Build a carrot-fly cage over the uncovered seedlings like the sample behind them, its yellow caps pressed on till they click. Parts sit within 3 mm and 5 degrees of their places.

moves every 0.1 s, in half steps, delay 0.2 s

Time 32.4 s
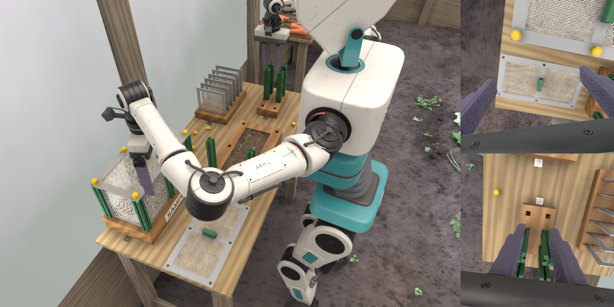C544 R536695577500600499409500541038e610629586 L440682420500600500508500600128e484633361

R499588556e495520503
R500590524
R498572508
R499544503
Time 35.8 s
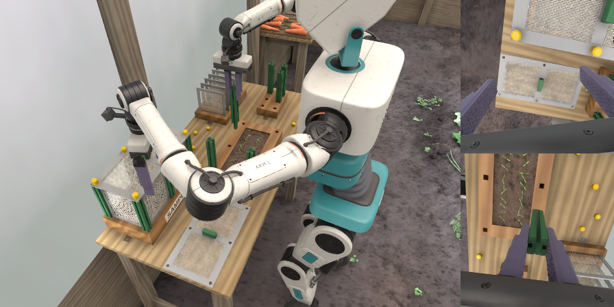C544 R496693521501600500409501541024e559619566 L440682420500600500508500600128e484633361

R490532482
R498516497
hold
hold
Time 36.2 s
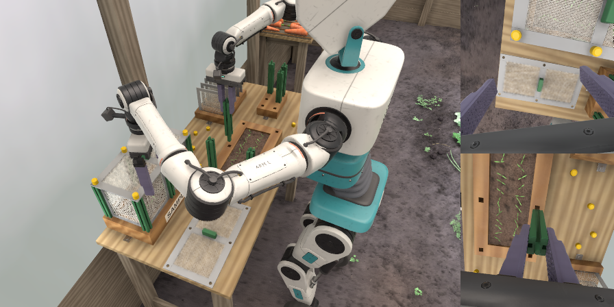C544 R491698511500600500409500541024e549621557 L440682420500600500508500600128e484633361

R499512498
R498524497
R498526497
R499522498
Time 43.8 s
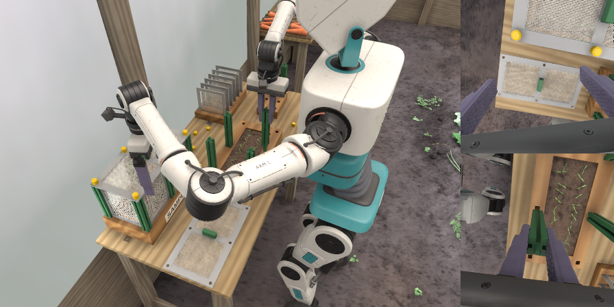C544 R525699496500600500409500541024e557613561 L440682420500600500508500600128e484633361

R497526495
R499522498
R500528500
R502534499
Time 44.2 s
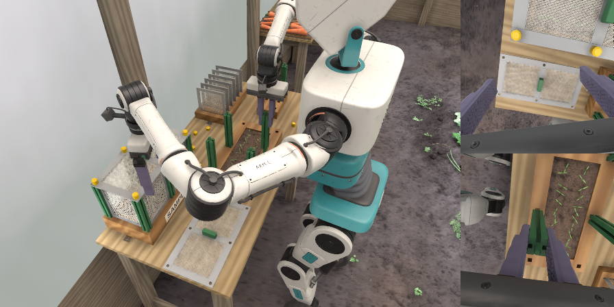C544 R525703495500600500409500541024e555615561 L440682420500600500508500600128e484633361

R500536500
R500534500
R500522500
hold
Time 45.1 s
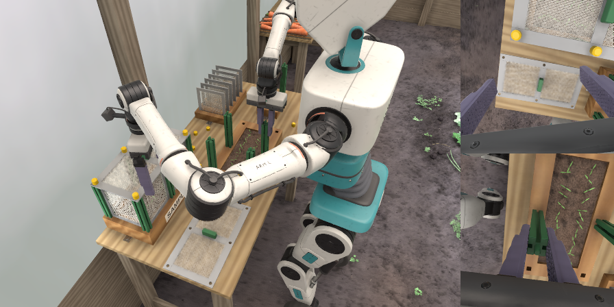C544 R525712495500600500409500541024e552620560 L440682420500600500508500600128e484633361

R500496500
R500474500
R501448504
R502422518e537460516
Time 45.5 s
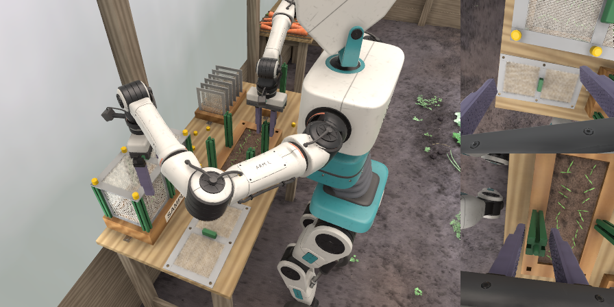C544 R525712495500600500409500541038e552620560 L440682420500600500508500600128e484633361

R505406540e555458528
R510424575e575478551
R514456606e592500565
R518482623
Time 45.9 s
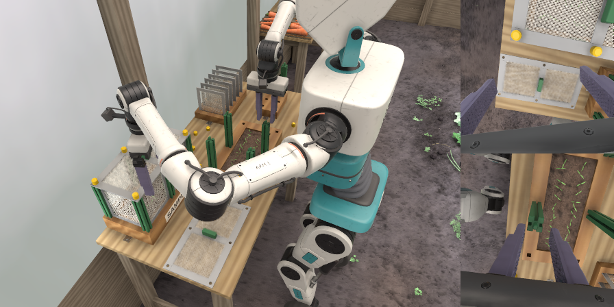C544 R525696499500600500409500541038e560613564 L440682420500600500508500600128e484633361

R519494627
R519500627
R520502629
R520504629e586530527
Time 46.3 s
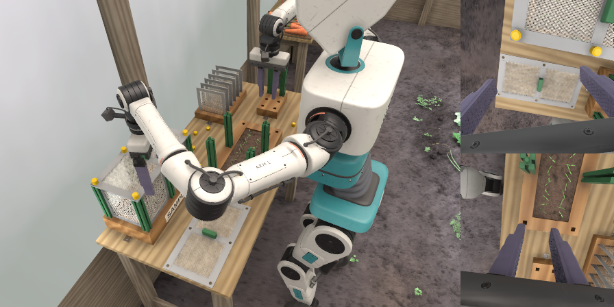C544 R529690524500600499409500541038e582616578 L440682420500600500508500600128e484633361

R518504630e577526518
R518502630
R518502630
R517502629
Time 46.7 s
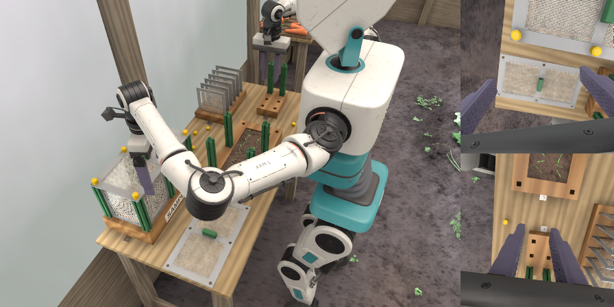C544 R533690552500600499409500541038e601624585 L440682420500600500508500600128e484633361

R516502631
R516504631e522510500
R516512627e514508500
R513542612e504514502
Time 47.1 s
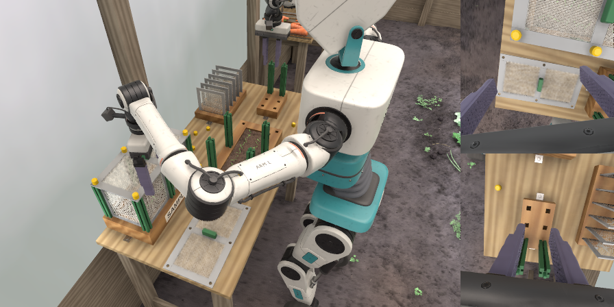C544 R537690580500600499409501541038e612630586 L440682420500600500508500600128e484633361

R511576591
R506596556
R501598523
R500580507
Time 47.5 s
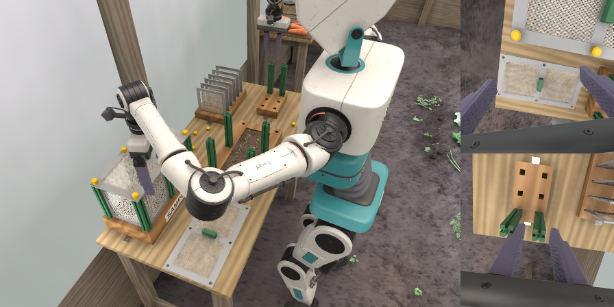C544 R541699604500600499409501541038e613633587 L440682420500600500508500600128e484633361

R501556502
R500528500
hold
hold
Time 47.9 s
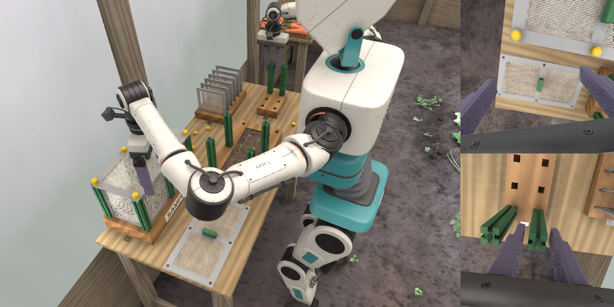C544 R541716607501600500409501541038e612638587 L440682420500600500508500600128e484633361

R500500500500500500462
hold
hold
hold
hold
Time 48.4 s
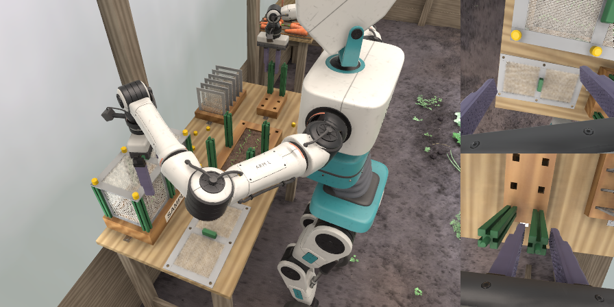C544 R541717607500600500409500541032e613638587 L440682420500600500508500600128e484633361

hold
R499496498
R497478499
R498454501
R500436500
R498428494e501476497
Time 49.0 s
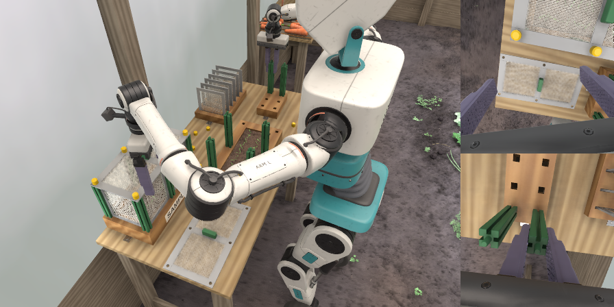C544 R541715607500600500409500541024e613637587 L440682420500600500508500600128e484633361

R483422471e491470497
R465426441e476470497
R451458413e464476497
R440490393e450482498
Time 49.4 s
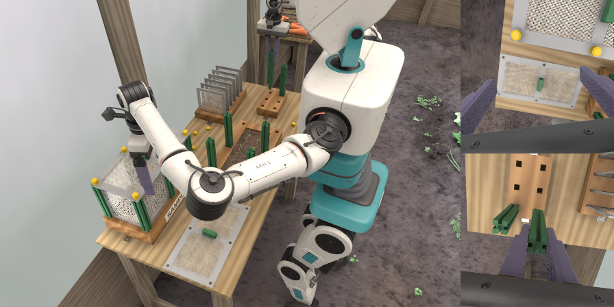C544 R539700604500600500409500541024e613633587 L440682420500600500508500600128e484633361

R437506388e442484496
R436510387e434482492
R437510386
R437510386
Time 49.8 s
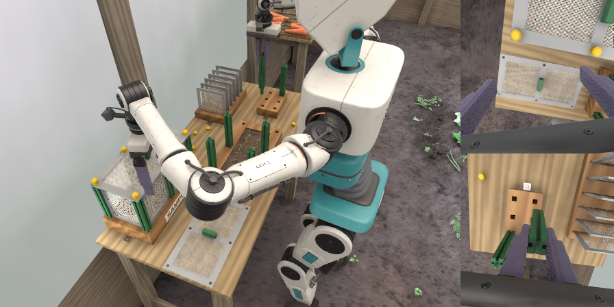C544 R527695583501600501409500541024e602628586 L440682420500600500508500600128e484633361

R438508390
R443508398
R456506421e439488474
R470504448
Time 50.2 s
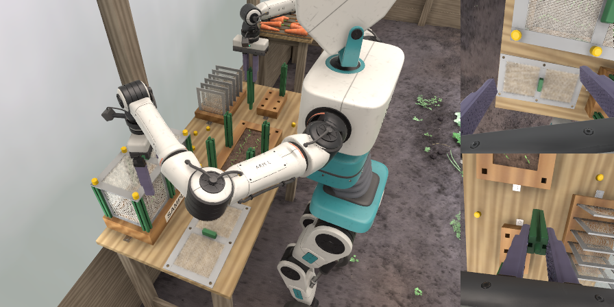C544 R513697558501600500409501541024e584625582 L440682420500600500508500600128e484633361

R486502476
hold
hold
hold
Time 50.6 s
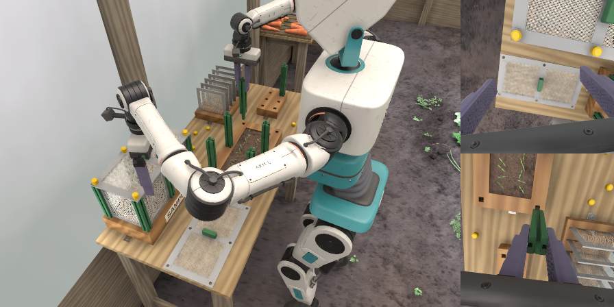C544 R506698545501600500409501541024e574623577 L440682420500600500508500600128e484633361

R499512498
R499524496
R499526496
R499522498
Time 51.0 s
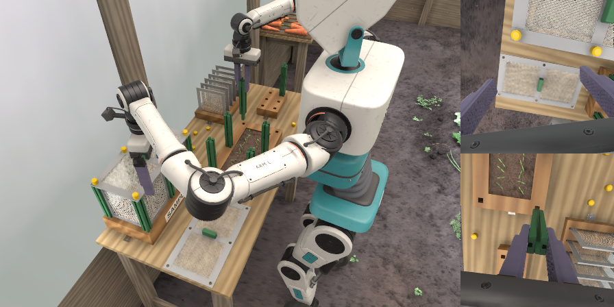C544 R506699545500600500409500541024e574624578 L440682420500600500508500600128e484633361

R500526500
R500534500
R500538500
R500536500
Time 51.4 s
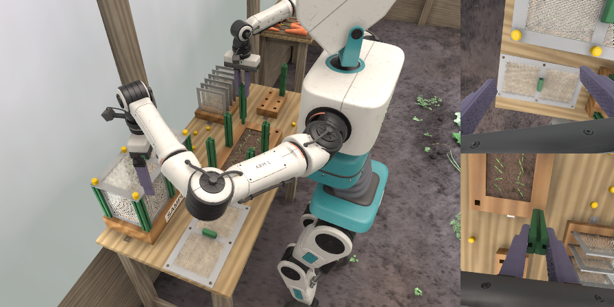C544 R506705545500600500409500541024e572626578 L440682420500600500508500600128e484633361

R500520500
hold
R500500500
hold
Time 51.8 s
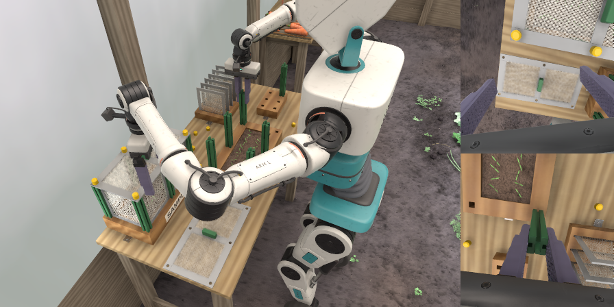C544 R506712545500600500409500541024e572630578 L440682420500600500508500600128e484633361

R500500500500500500514
hold
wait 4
R500496500
R500476500
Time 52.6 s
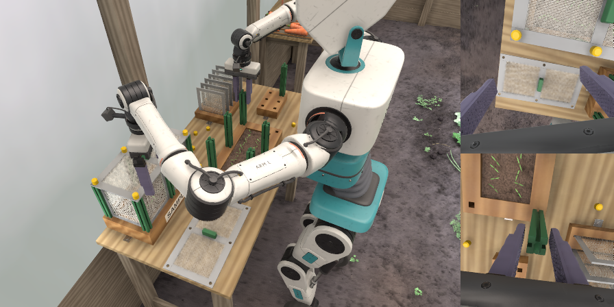C544 R506712545500600500409500541038e572630578 L440682420500600500508500600128e484633361

R502448503
R513418515e529462504
R530404533e547458509
R554426562e572476521
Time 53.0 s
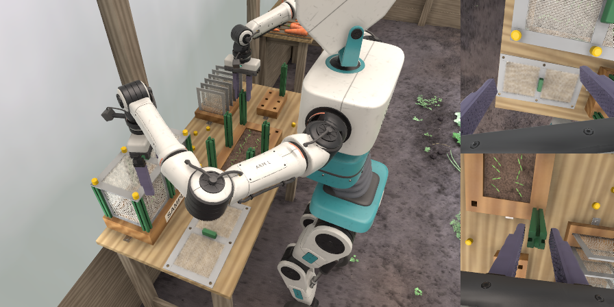C544 R506707545500600500409500541038e573627578 L440682420500600500508500600128e484633361

R574460588
R585486597
R586496599
R587500600
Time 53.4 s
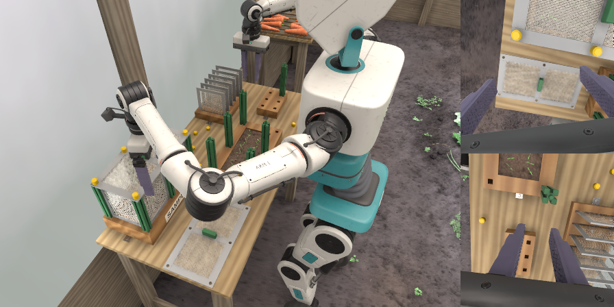C544 R517691558500600500409500541038e588622582 L440682420500600500508500600128e484633361

R587502600
R585504602e587526499
R583510598e580524494
R574538588
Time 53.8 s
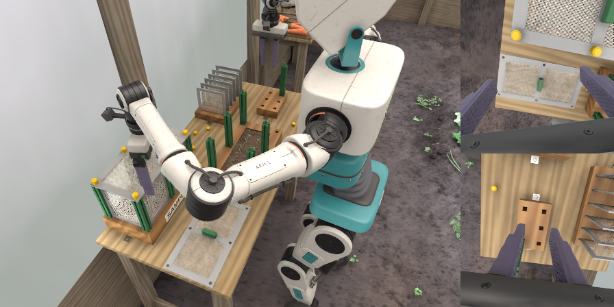C544 R536690579500600499409500541038e611630586 L440682420500600500508500600128e484633361

R561570572
R537594545
R515598519
R504580502
